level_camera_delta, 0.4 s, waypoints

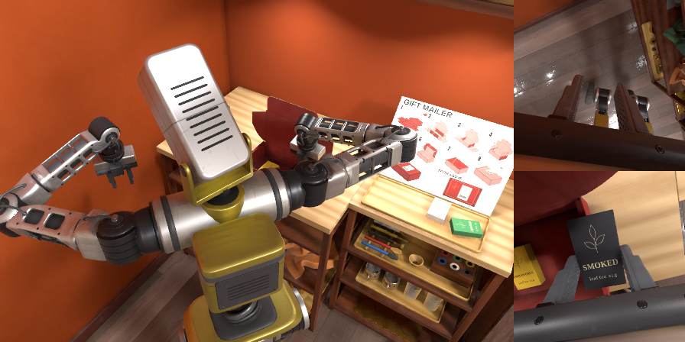R 168 917 1021, 13 98 16, 79 0 -62, 51. L -413 802 838, -5 99 13, 93 0 36, 40. Base. Camera 1036, -1 67 74, 100 2 0

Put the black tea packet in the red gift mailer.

R429507540500495501489 L500500500 B500500500
